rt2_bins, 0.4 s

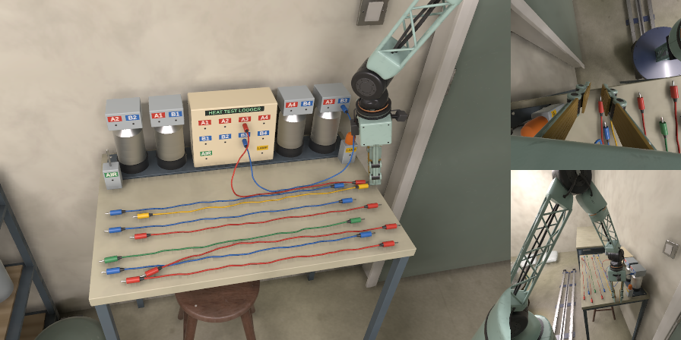R 170 -583 31, -24 -2 -97, 30 95 -9, 30. Base. Camera 772 299 847, -20 -75 -63, -97 22 4

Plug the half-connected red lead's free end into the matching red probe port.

0 133 138 126 142 123 162 212 128 128 128
